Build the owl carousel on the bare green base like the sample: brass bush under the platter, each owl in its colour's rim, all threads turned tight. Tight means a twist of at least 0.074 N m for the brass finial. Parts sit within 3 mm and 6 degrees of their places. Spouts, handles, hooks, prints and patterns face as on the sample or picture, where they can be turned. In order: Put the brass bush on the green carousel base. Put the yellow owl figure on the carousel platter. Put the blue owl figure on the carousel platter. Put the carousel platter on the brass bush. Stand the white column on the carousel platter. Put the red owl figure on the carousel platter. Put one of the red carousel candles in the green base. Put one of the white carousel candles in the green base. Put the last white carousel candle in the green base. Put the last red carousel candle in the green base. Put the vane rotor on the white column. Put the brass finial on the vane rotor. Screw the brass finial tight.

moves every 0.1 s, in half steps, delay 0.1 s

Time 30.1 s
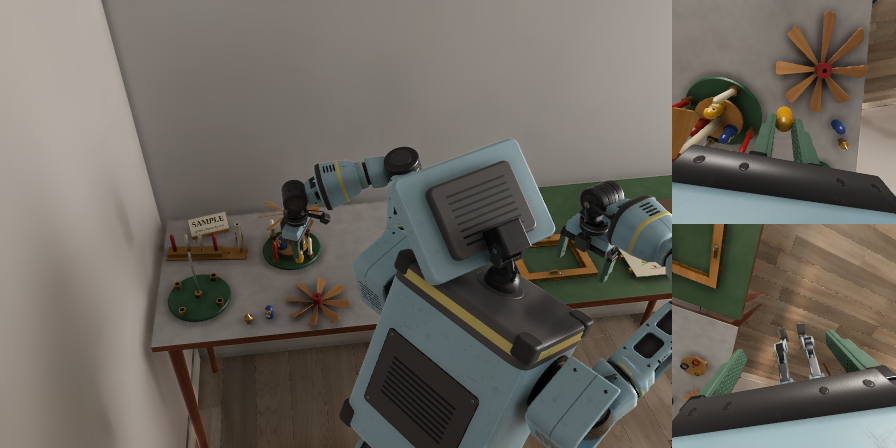C541 R645791542500600500565500424110e675741472 L469833603499600501479500402023e544760606

L628500488501446498500
L626514487499446497500
L624524486499448497500
L626530487498448499500
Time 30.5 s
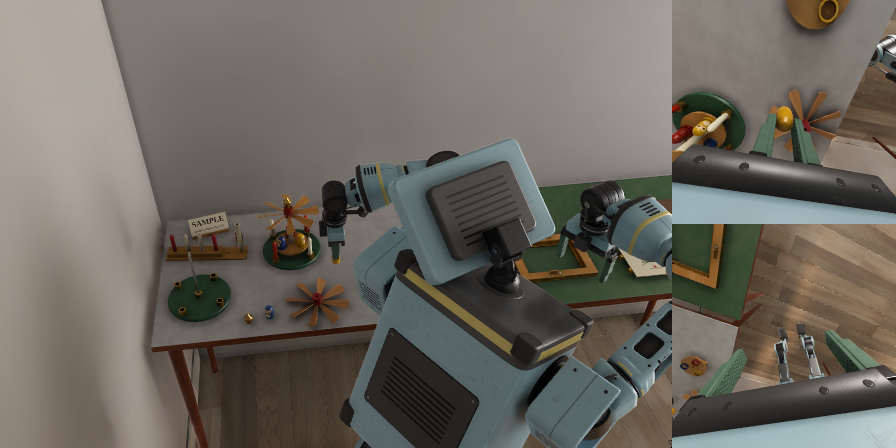C541 R645791542500600500565500424110e675741472 L496835600499600501519501402023e571759595

L626532487498448499500
L621532487499450497500
L606538490501454498500
L586544493501462498500
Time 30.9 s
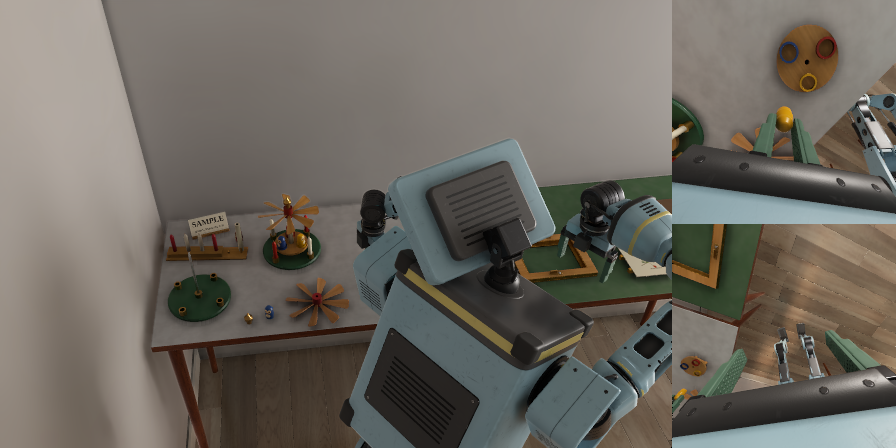C541 R645791542500600500565500424110e675741472 L522842598499600500553501415023e592762578

L558542493501476498500
L531536497500486500500e512508482
L512524500e502506497
L503512502e500508500
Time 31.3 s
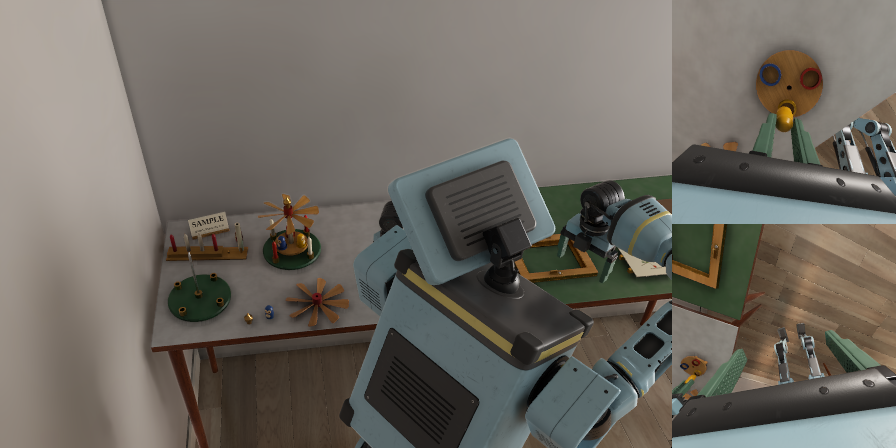C541 R645791542500600500565500424110e675741472 L530850597499600500564501423023e597765572

L500504500
hold
hold
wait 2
L500502500498500499500
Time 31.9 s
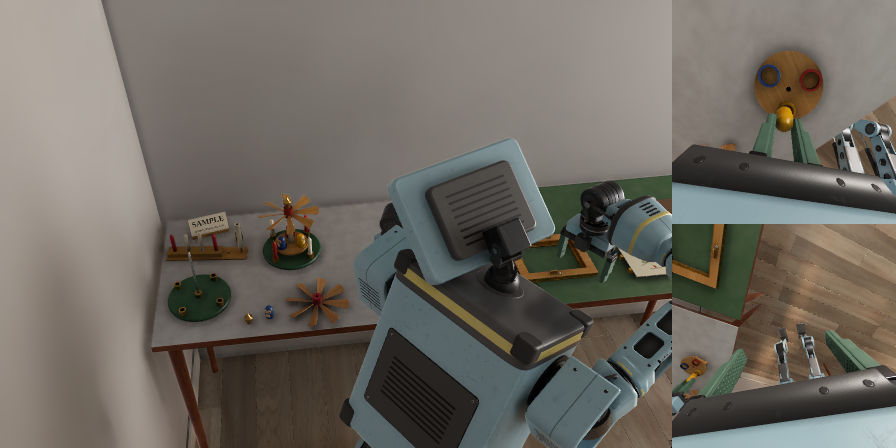C541 R645791542500600500565500424110e675741472 L530850597499600500564501423023e597765572

L501506498497498498500
L504510497496498500500
L504512497
L501514498497500501500
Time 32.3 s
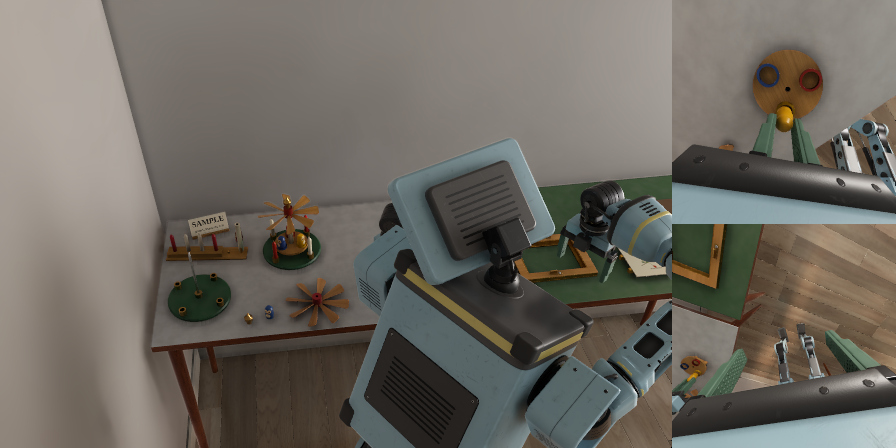C541 R645791542500600500565500424110e675741472 L531852597499600498564498423023e597767572

L500516500
L500514500
L500508500
L500506500
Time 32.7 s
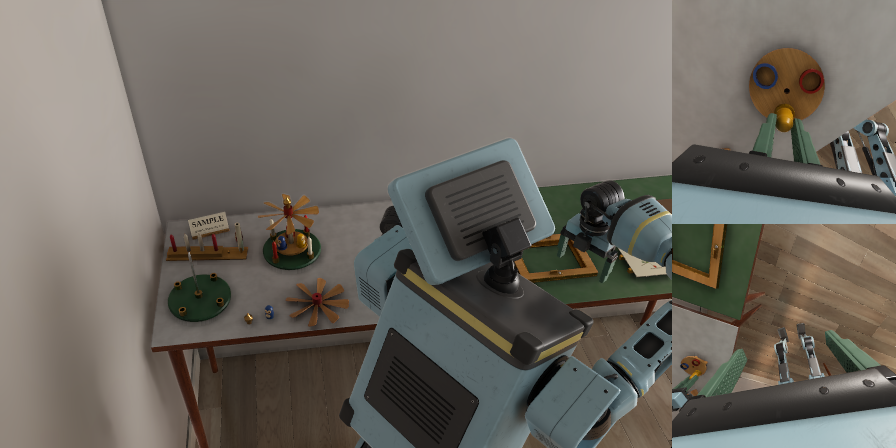C541 R645791542500600500565500424110e675741472 L531854596499600497564498424023e597768573

hold
hold
L500504500
L500500500500500500517
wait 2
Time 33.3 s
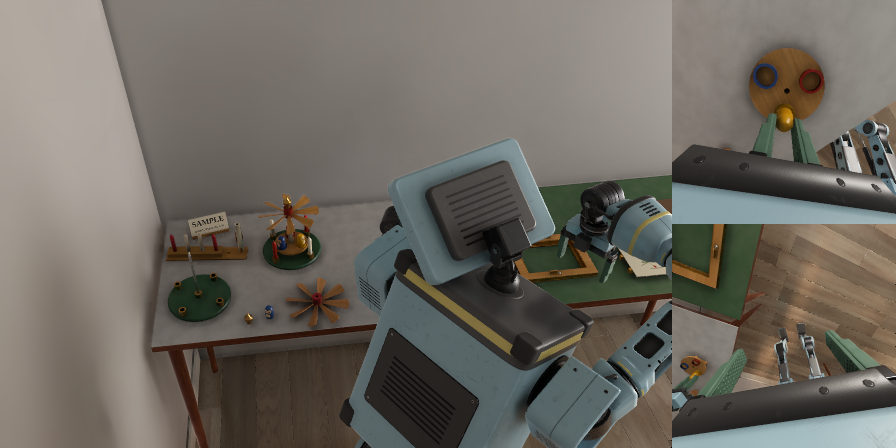C541 R645792542500600500565500424110e675741472 L531854596499600497565498424031e597768572

hold
L500498500
L500486500
L497472498500500500508
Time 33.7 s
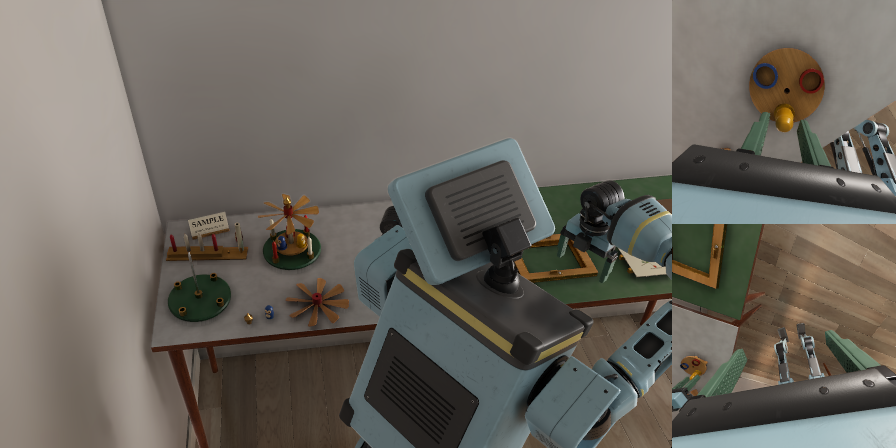C541 R645791542500600500565500424110e675741472 L531853596499600497564498424040e597767572

L482462495501498498500
L462456490
L432464483505496496500
L406478475506492494500e425490582
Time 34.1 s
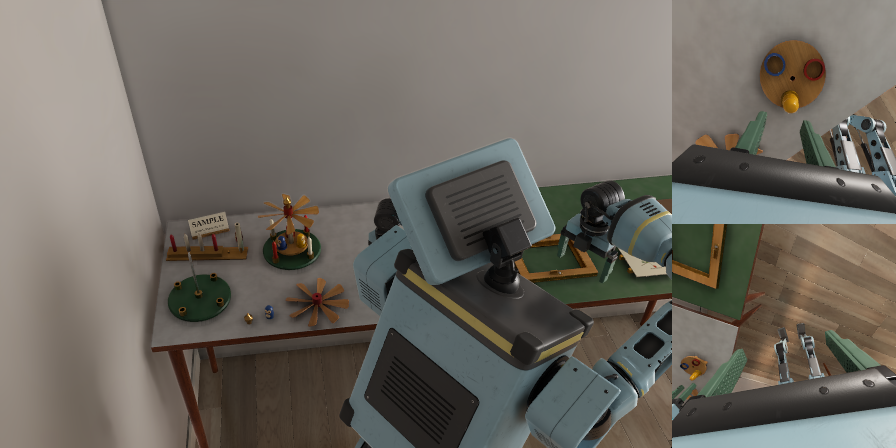C541 R645791542500600500565500424110e675741472 L522845594501600499566498425048e592763578

L388492470507490492500e394500601
L380500468508492493500e373512601
L378504464508492493500e357520593
L378502464508492493500
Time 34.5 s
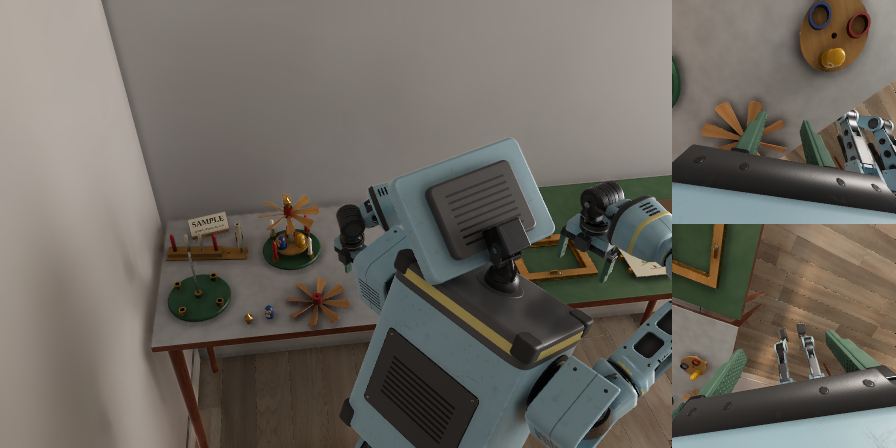C541 R645791542500600500565500424110e675741472 L498844587507600505571498429048e565764599

L375502465507490495500
L375502465507490495500
L378504464508490493500
L378504464510490494500
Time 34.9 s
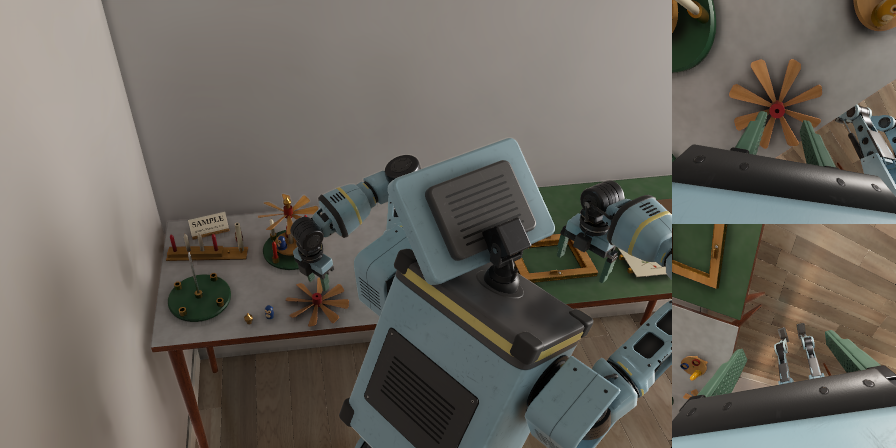C541 R645791542500600500565500424110e675741472 L474845581511599511575499433048e538768608

L380504465509490496500
L385506468507492495500
L403516474507492495500
L423524478506494497500
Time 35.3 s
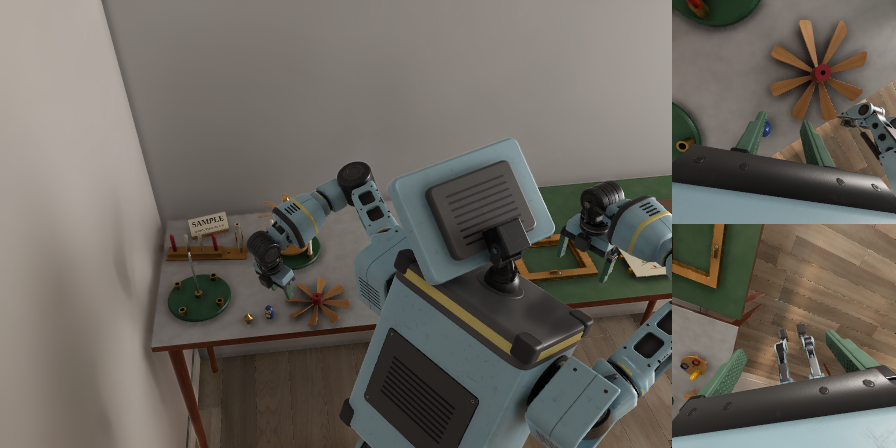C541 R645791542500600500565500424110e675741472 L447847573516597519579499439048e500772604

L454528488
L478528495502498501500
L494518499
L498508499
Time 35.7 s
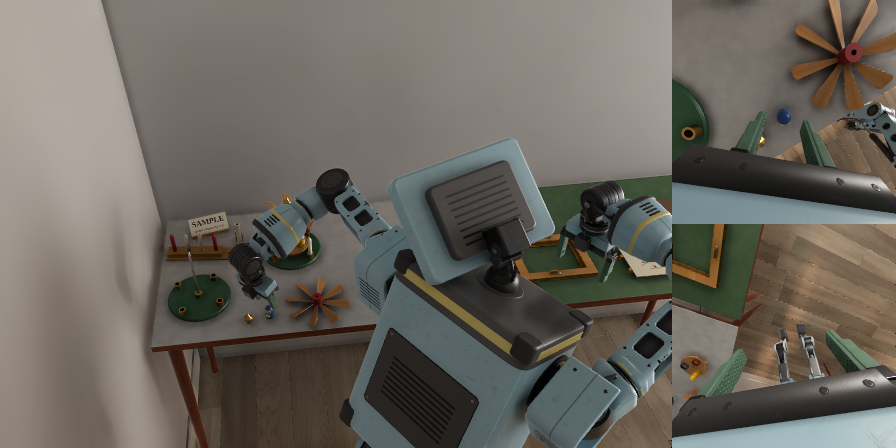C541 R645791542500600500565500424110e675741472 L440852572516596521580500440048e491773600

hold
hold
L502500501
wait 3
L502506501
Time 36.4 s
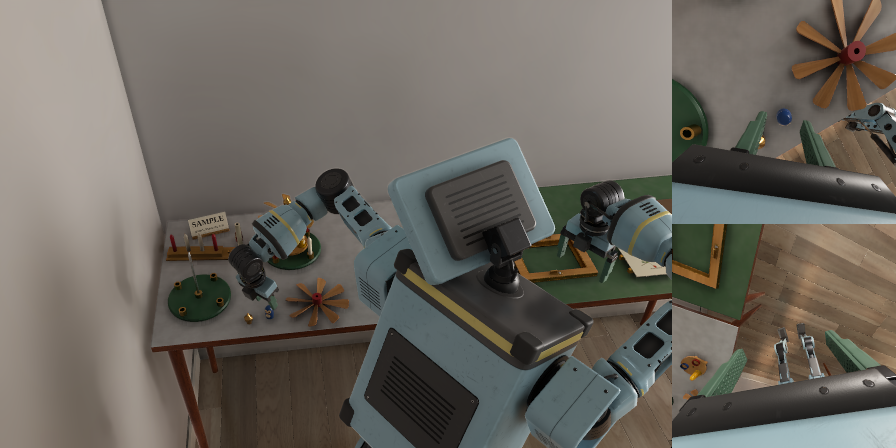C541 R645791542500600500565500424110e675741472 L440852572516597521580500440048e492773600

L504514500
L504526500
L504534500
L502530501
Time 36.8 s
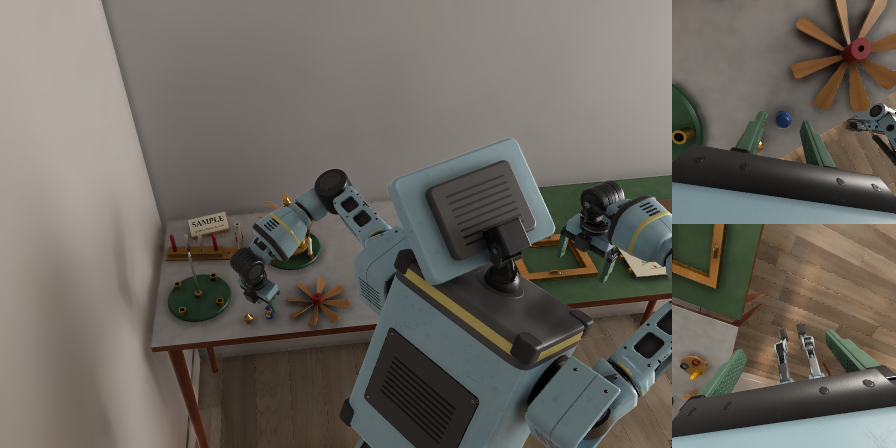C541 R645791542500600500565500424110e675741472 L441858572516596521580500440048e491773600

L500520500
L500510500
L500504500500498500472
hold
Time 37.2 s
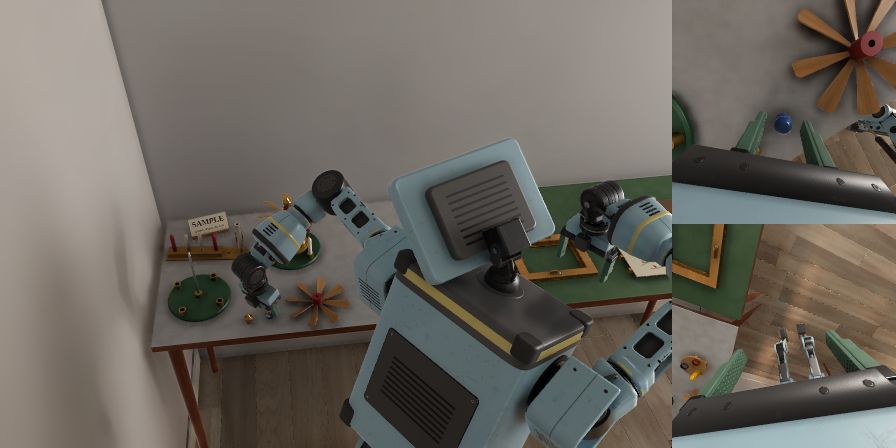C541 R645791542500600500565500424110e675741472 L441861572516596521581500441038e489773599

L500500500500500500500
hold
L500498500
L503490502500502500496
L513478505500506500500
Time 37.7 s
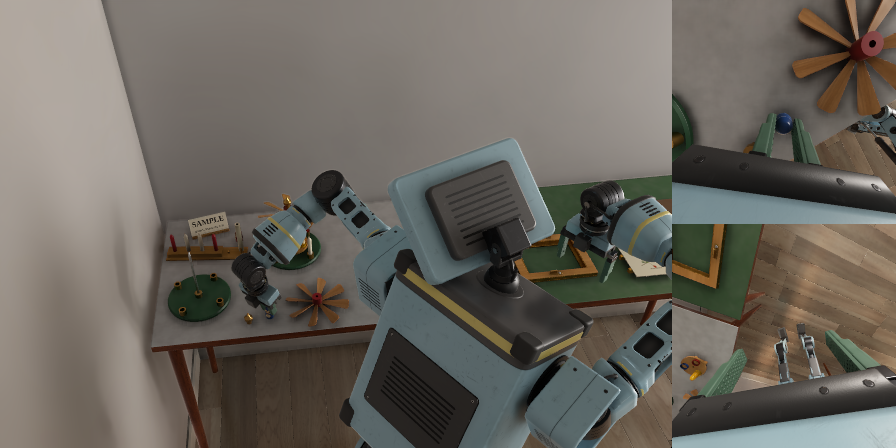C541 R645791542500600500565500424110e675741472 L441860572516596521580500441023e490773599

L535466515500518500500
L557458525500530500500
L584454535500542500500
L603454541500552500500
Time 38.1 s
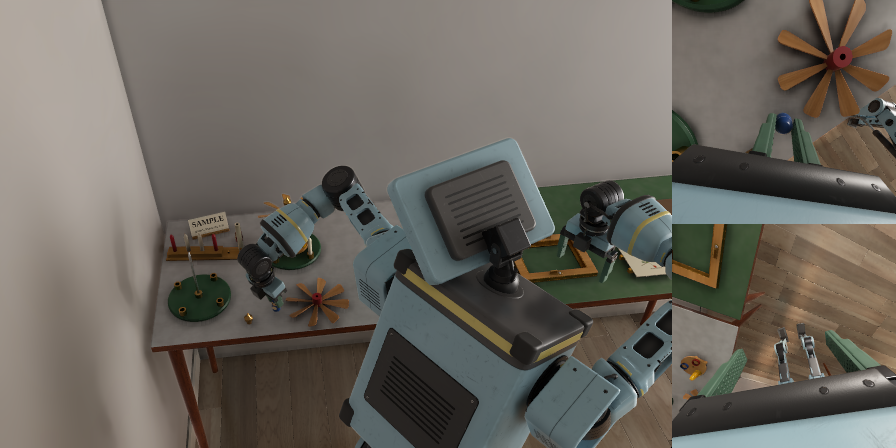C541 R645791542500600500565500424110e675741472 L450852576519597518570500428023e504771605

L612454546498558499500
L612456546498558499500
L612462546499558497500
L612466546501558498500
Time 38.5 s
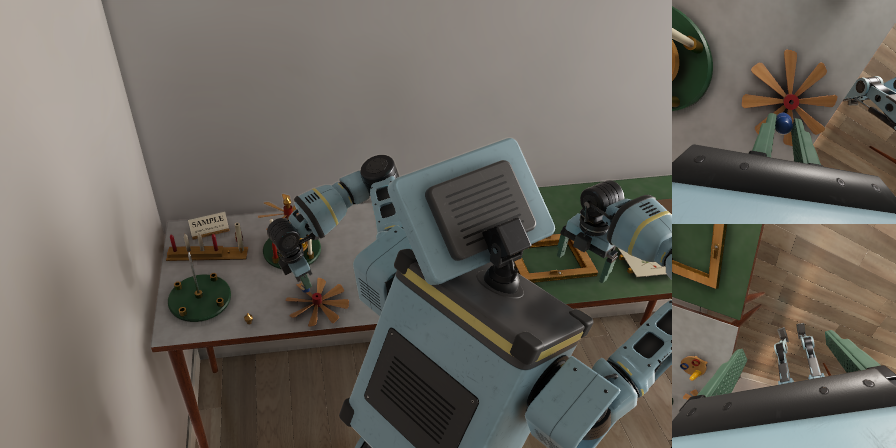C541 R645791542500600500565500424110e675741472 L474842586524597508533500406023e533766608

L614478547500558500500
L615490548498558499500
L617504549498558499500
L617512549501558498500
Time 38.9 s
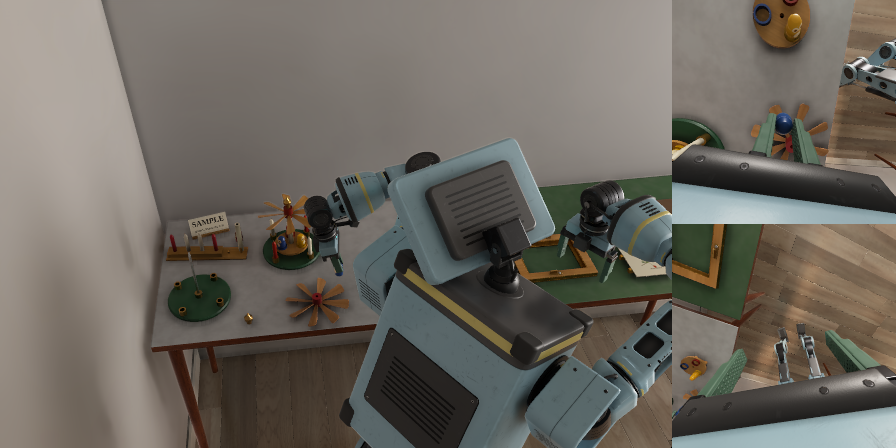C541 R645791542500600500565500424110e675741472 L499838596526597497489499401023e562763601

L615516548501556498500
L613518549501556498500
L600524542500550500500
L584530535500542500500
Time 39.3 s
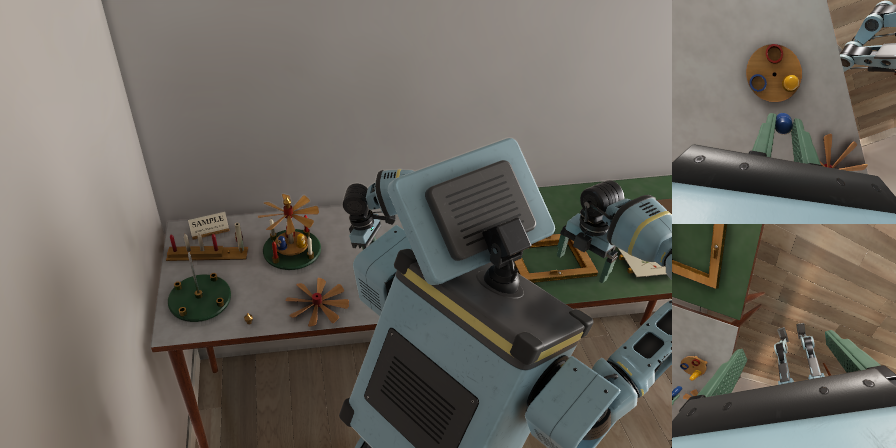C541 R645791542500600500565500424110e675741472 L524842606522597486449500414023e582764588

L557534525501528498500
L532534516501516498500
L512524507
L503514502500502500500
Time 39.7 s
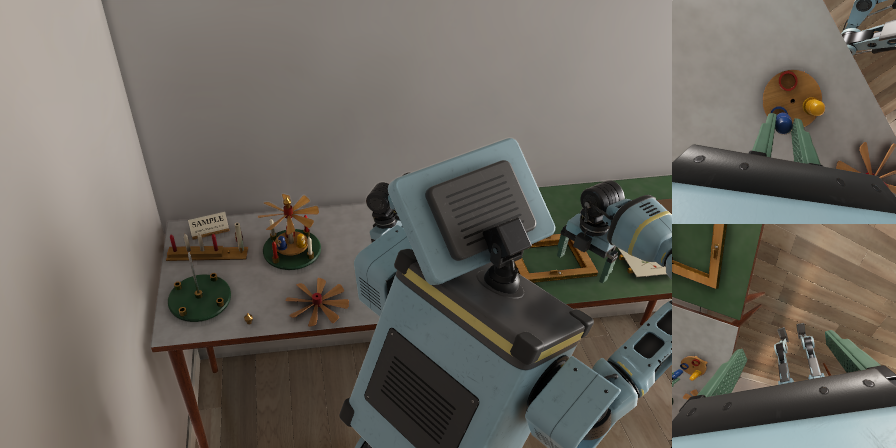C541 R645791542500600500565500424110e675741472 L535849611520596482433500425023e586768585

hold
hold
hold
hold
hold
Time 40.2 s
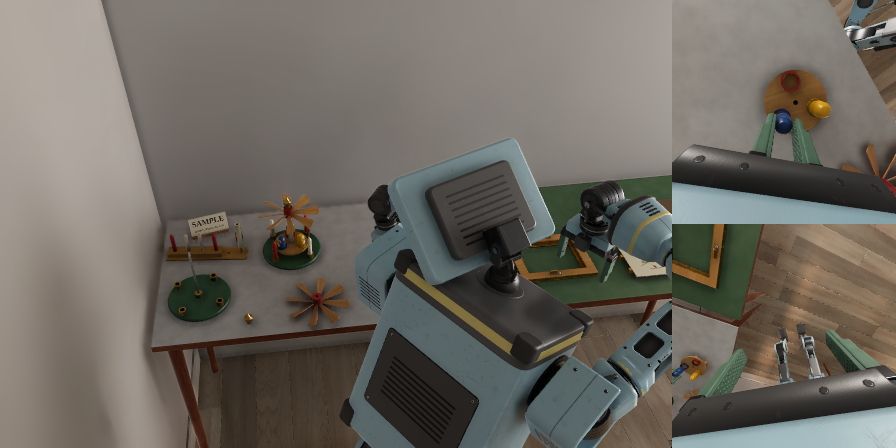C541 R645791542500600500565500424110e675741472 L535850611519596482433500426023e586769585

L500502500
L499506502499500497500
L499512502497500496500
L499514502497500496500
L499516502
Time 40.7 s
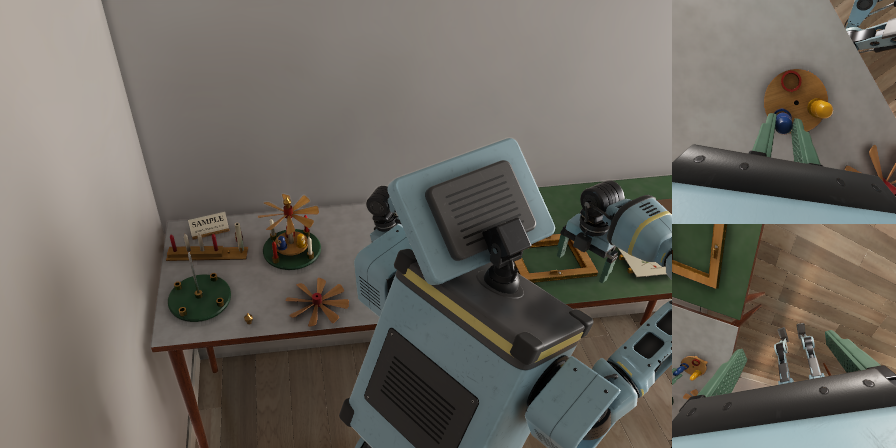C541 R645791542500600500565500424110e675741472 L535852611521596481433500426023e584770587

L500516500
L500512500
hold
hold
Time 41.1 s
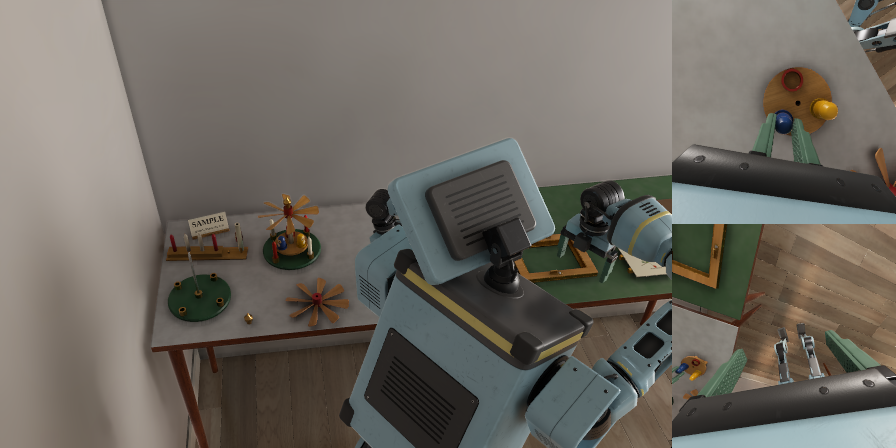C541 R645791542500600500565500424110e675741472 L535855611522596481433500426023e584771587

hold
L500500500500514500500
L501500498500530500500
L501502498500546500500
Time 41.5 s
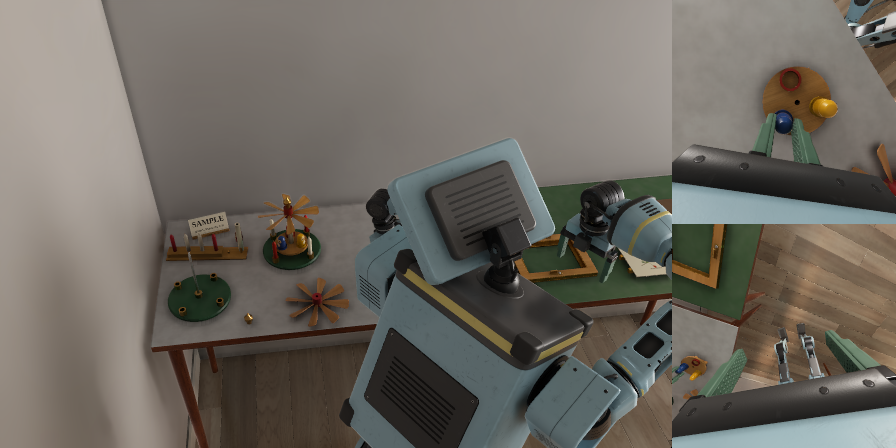C541 R645791542500600500565500424110e675741472 L535855611520596479426500433023e585772586

L498502499500558500500
L498500499500562500500
L499500497500564500500
L500500500500564500500
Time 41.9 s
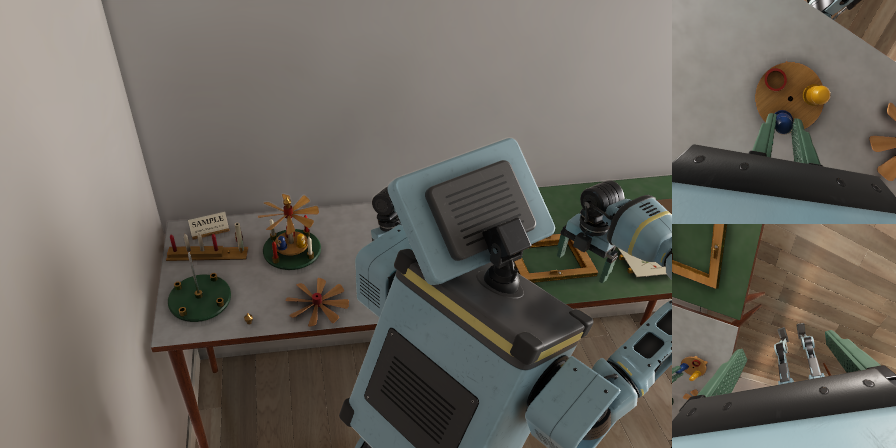C541 R645791542500600500565500424110e675741472 L534855611508596472404501473023e588774583

L498500499500560500500
L498500499500544500500
L500500500500526500500
L500500500500512500500
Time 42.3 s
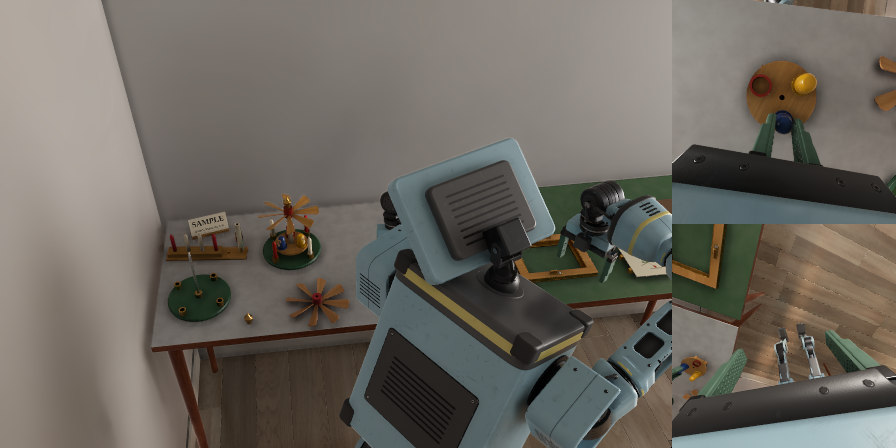C541 R645791542500600500565500424110e675741472 L534854611499596471400501507023e591776580

hold
hold
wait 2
L500498500
L498496499
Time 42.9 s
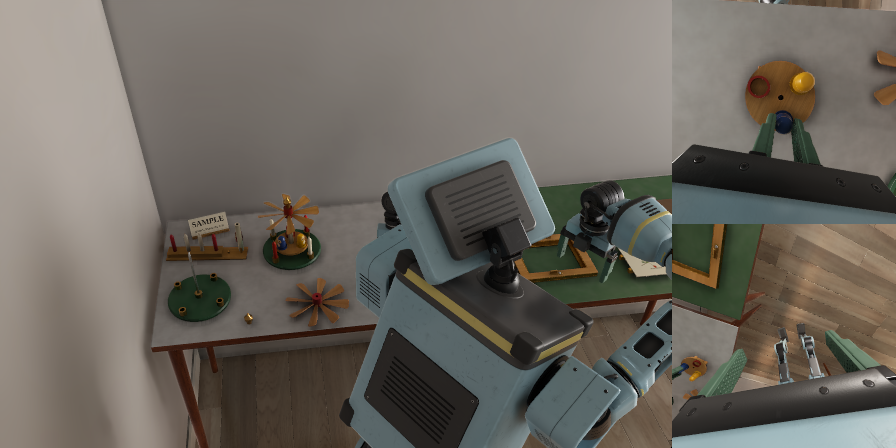C541 R645791542500600500565500424110e675741472 L534854611498596471400501508023e591776580

L498496499500508500500
L500498500500514500500
L500500500500512500500
L500502500500508500500
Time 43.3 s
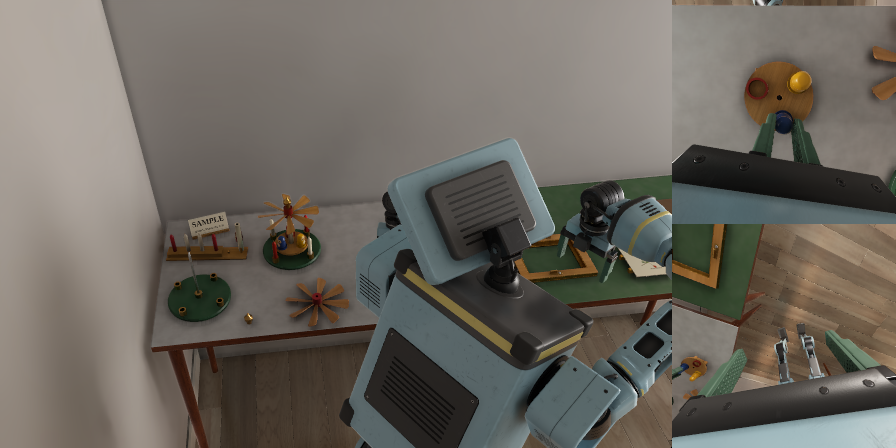C541 R645791542500600500565500424110e675741472 L534854610497596471401501515023e591776580

L500504500
hold
hold
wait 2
L500500500500500500517
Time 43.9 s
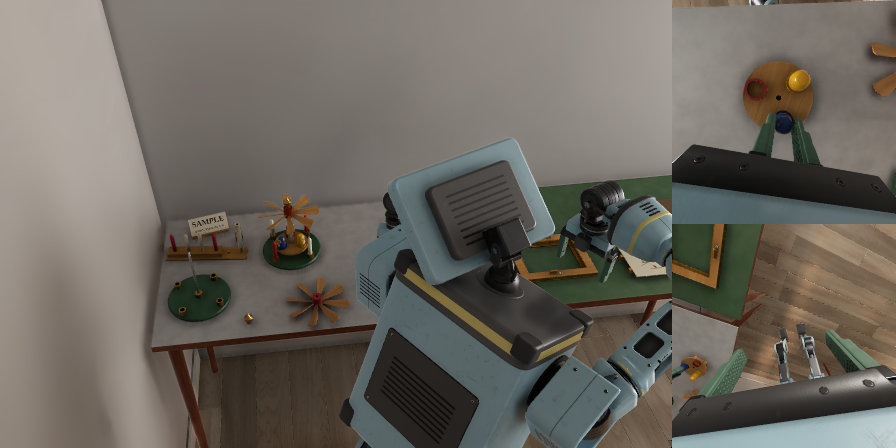C541 R645791542500600500565500424110e675741472 L534854610496596471401501517023e591776579

hold
hold
hold
L500496500495500502509
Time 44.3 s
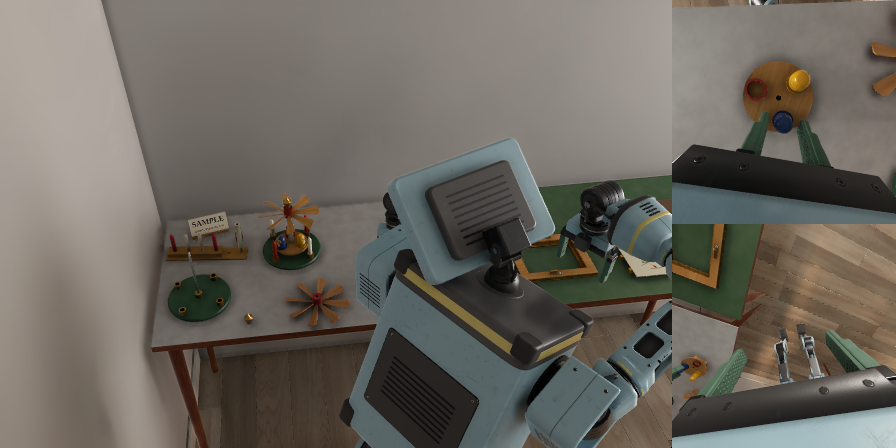C541 R645791542500600500565500424110e675741472 L534854610496596471401501517040e591776579

L498490499489498503500
L499492497482496504500
L499496497475494504500
L499504497475494504500
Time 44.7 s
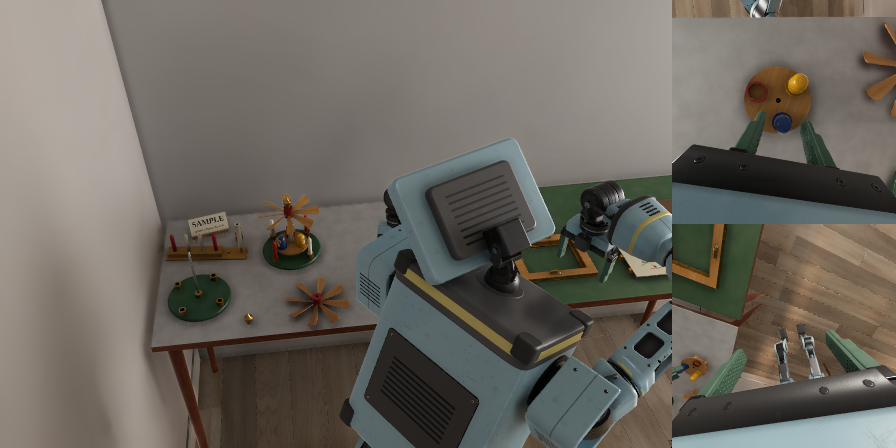C541 R645791542500600500565500424110e675741472 L534853610495592462401500515049e590777581

L499512497482496504500
L499514497490498501500
L500510500496500500500
R500500500 L500506500
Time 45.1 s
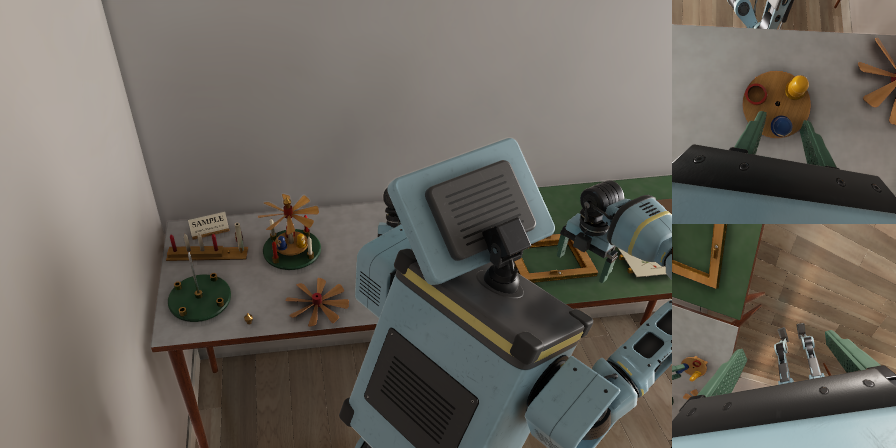C541 R645791542500600500565500424110e675741472 L534855610494587451401500512049e586781584

hold
hold
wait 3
L502506501
L501512503
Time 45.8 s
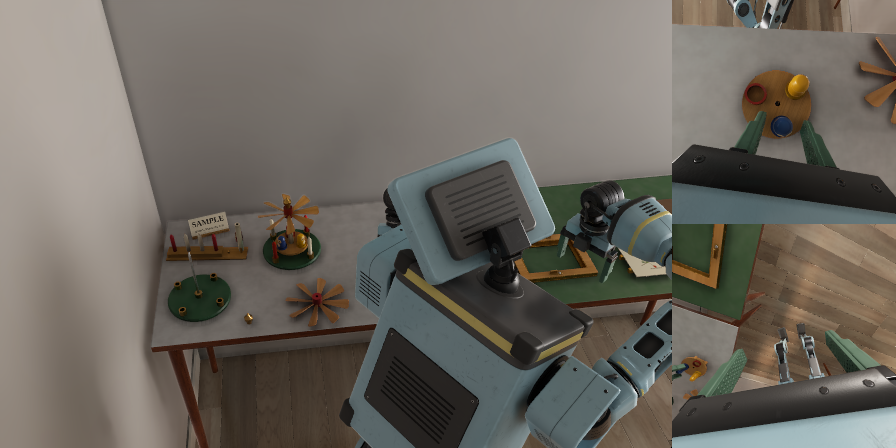C541 R645791542500600500565500424110e675741472 L534856610494587451401500513049e586781584

L501518503
L500520500
L500514500
L500506500
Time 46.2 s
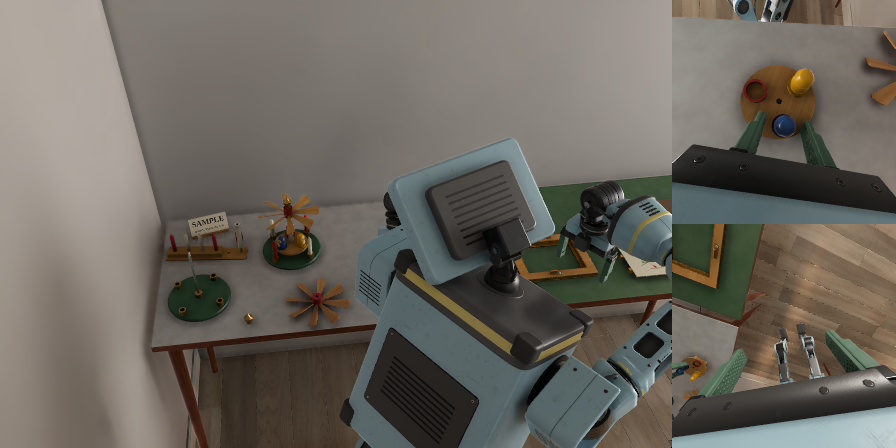C541 R645791542500600500565500424110e675741472 L534860610494587450401500513049e586784585

hold
L500500500500500500478
hold
hold
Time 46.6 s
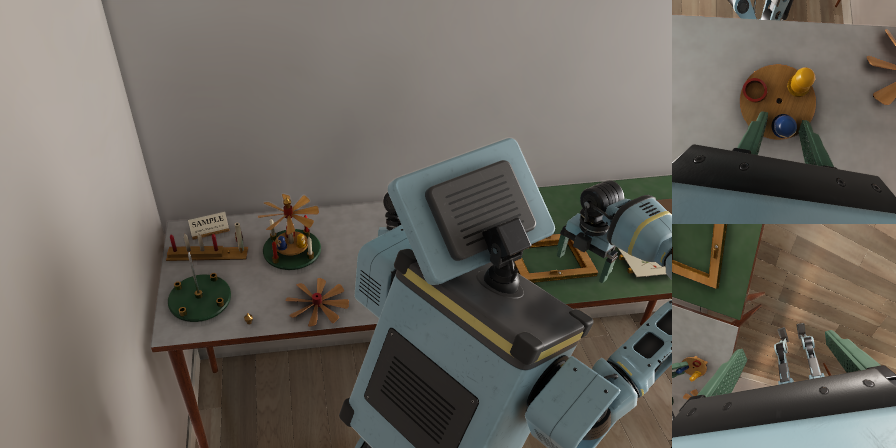C541 R645791542500600500565500424110e675741472 L534860610494587451401500513031e586784585

hold
hold
L496490500500500500494
L485480498500502500500
L461466497500508500500
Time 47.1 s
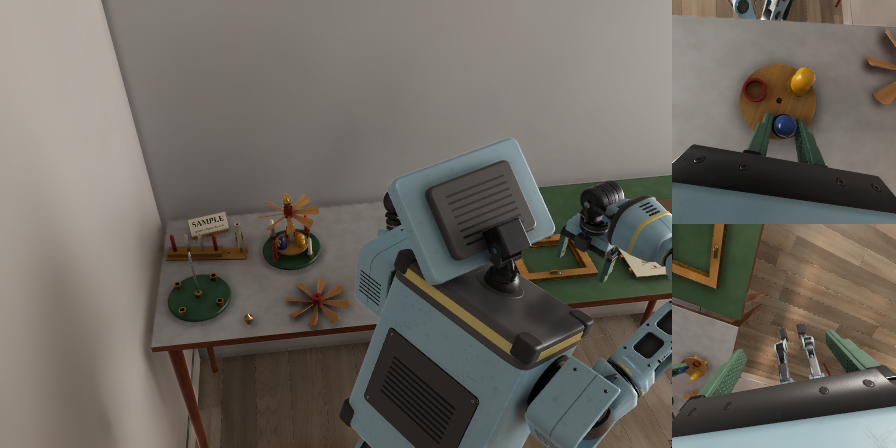C541 R645791542500600500565500424110e675741472 L533858610494587451401500513031e586783585

L437456495500512500500
L409454491500516500500
L389454489499520502500e460482535
L379456488499522502500
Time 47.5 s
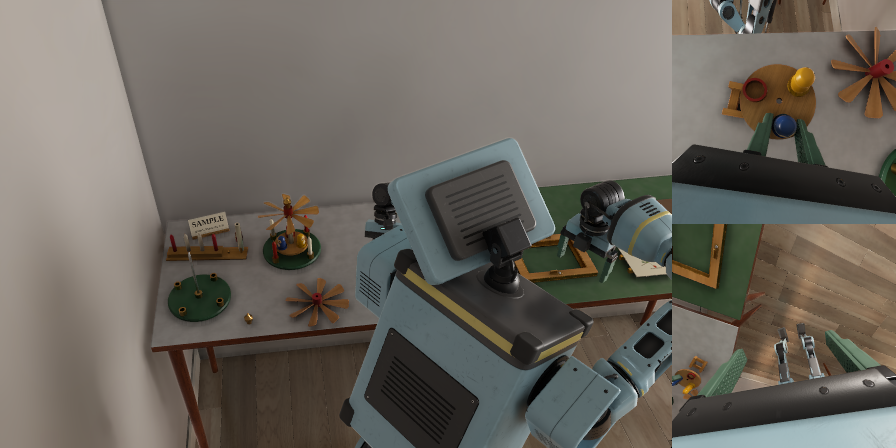C541 R645791542500600500565500424110e675741472 L517849608489587452403500523031e580779590

L377458487499522502500
L375458486499524502500
L377456487500524500500
L377456487500522500500
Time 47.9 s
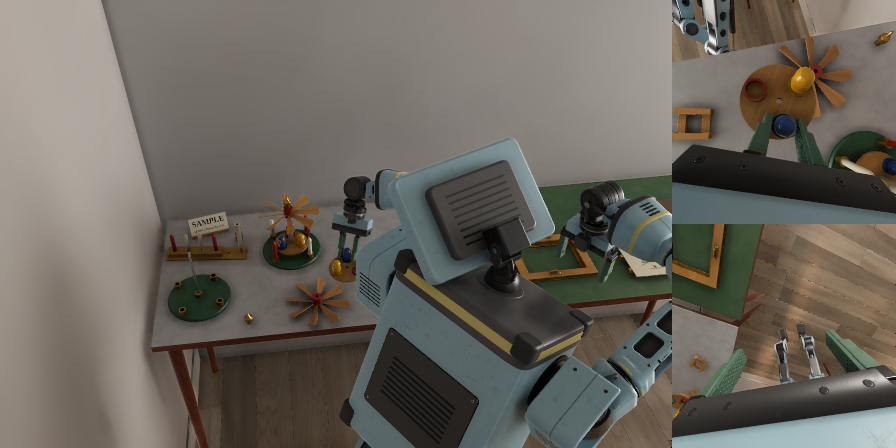C541 R645791542500600500565500424110e675741472 L491840606481587454408500539031e567776599

L376458489499522502500
L376458489499524502500
L379458488499524502500
L379458488500524500500
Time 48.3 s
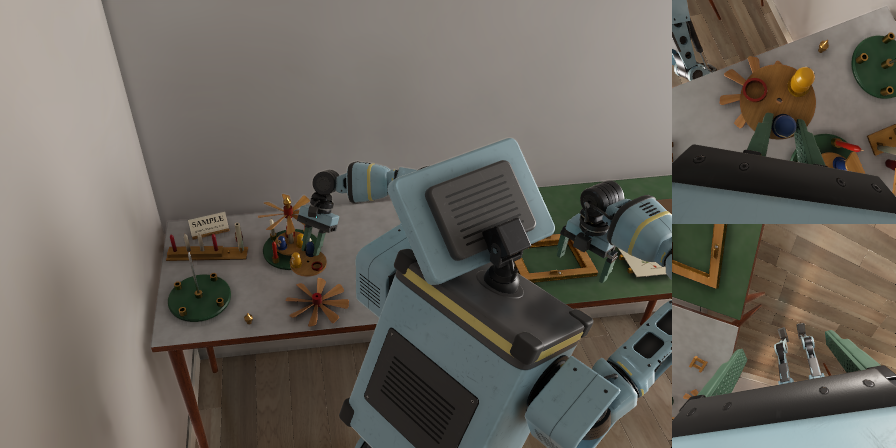C541 R645791542500600500565500424110e675741472 L464831603473587458416500554031e549772606

L376456489500524500500
L377456487501522503500
L379458488501522503500
L378458490500524500500
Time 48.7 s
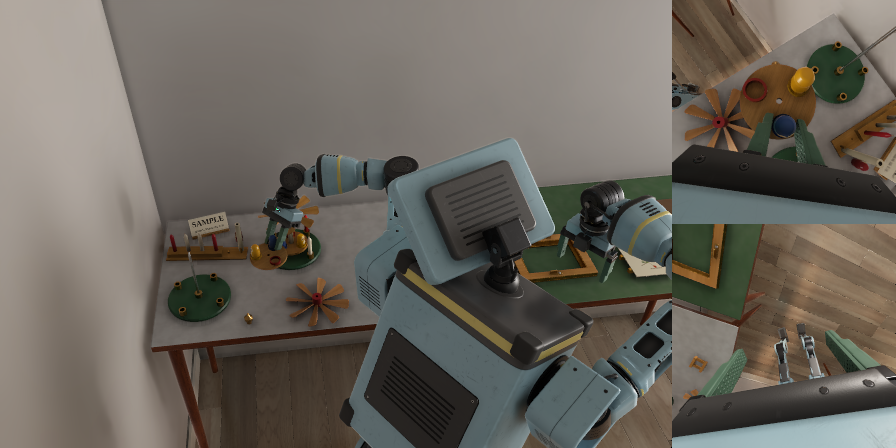C541 R645791542500600500565500424110e675741472 L437822600466587463427500568031e528767608

L378458490500524500500
L379458488499522502500
L381458489501522503500
L388468491502522501500
